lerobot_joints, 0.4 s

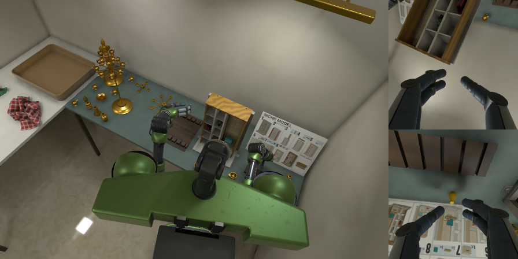R joints 10 9 89 -44 -80 -83, 575 -392 890, 32 -11 -94, 16 98 -6, 33, tips 0 -25 145, 12 24 147, -12 24 147. L joints 0 10 136 0 -80 -85, 610 129 1263, 72 -64 -28, 56 76 -33, 27, tips 0 23 146, 12 -21 147, -12 -21 147. Torso joints 709. Base. Camera -217 35 2276, 56 2 -83, 14 -99 6
{"right_j1.pos": 10.0, "right_j2.pos": 8.7, "right_j3.pos": 89.4, "right_j4.pos": -43.8, "right_j5.pos": -80.2, "right_j6.pos": -83.1, "right_grip.pos": 26, "right_thumb_x.pos": 0.0, "right_thumb_y.pos": -25.4, "right_thumb_z.pos": 145.2, "right_index_x.pos": 11.5, "right_index_y.pos": 24.4, "right_index_z.pos": 146.6, "right_middle_x.pos": -11.5, "right_middle_y.pos": 24.5, "right_middle_z.pos": 146.6, "left_j1.pos": -0.4, "left_j2.pos": 10.0, "left_j3.pos": 135.5, "left_j4.pos": -0.4, "left_j5.pos": -80.3, "left_j6.pos": -85.0, "left_grip.pos": 21, "left_thumb_x.pos": 0.0, "left_thumb_y.pos": 22.5, "left_thumb_z.pos": 146.0, "left_index_x.pos": 11.5, "left_index_y.pos": -21.4, "left_index_z.pos": 147.2, "left_middle_x.pos": -11.5, "left_middle_y.pos": -21.3, "left_middle_z.pos": 146.7, "t1.pos": 708.7, "forward.pos": 0.0, "left.pos": 0.0, "turn_left.pos": 0.0}

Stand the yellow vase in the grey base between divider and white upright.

{"right_j1.pos": 9.8, "right_j2.pos": 8.9, "right_j3.pos": 88.0, "right_j4.pos": -44.5, "right_j5.pos": -79.3, "right_j6.pos": -82.8, "right_grip.pos": 26, "right_thumb_x.pos": 0.0, "right_thumb_y.pos": -25.3, "right_thumb_z.pos": 145.9, "right_index_x.pos": 11.5, "right_index_y.pos": 24.5, "right_index_z.pos": 146.6, "right_middle_x.pos": -11.5, "right_middle_y.pos": 25.7, "right_middle_z.pos": 147.1, "left_j1.pos": -0.4, "left_j2.pos": 10.0, "left_j3.pos": 135.5, "left_j4.pos": -0.4, "left_j5.pos": -80.3, "left_j6.pos": -85.0, "left_grip.pos": 21, "left_thumb_x.pos": 0.0, "left_thumb_y.pos": 22.6, "left_thumb_z.pos": 145.9, "left_index_x.pos": 11.5, "left_index_y.pos": -21.5, "left_index_z.pos": 147.1, "left_middle_x.pos": -11.5, "left_middle_y.pos": -21.8, "left_middle_z.pos": 146.8, "t1.pos": 708.7, "forward.pos": 0.0, "left.pos": 0.0, "turn_left.pos": 0.0}
